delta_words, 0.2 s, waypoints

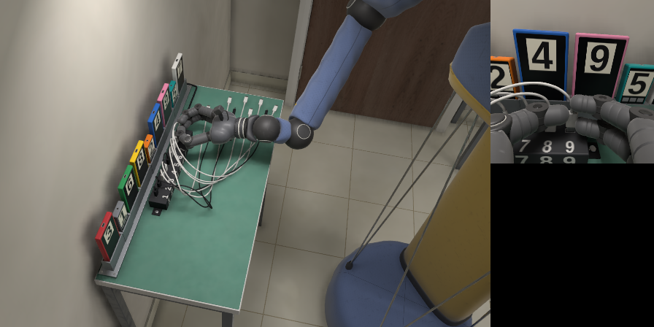R -150 1019 915, -95 24 22, 23 0 97, 3, tips 0 -15 159, 15 7 160, -15 15 161. Base. Camera 1889, 3 79 61, 100 -4 0

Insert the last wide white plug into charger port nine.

R down 2 tipleft 1 close 3t500506497i500498499m500493497
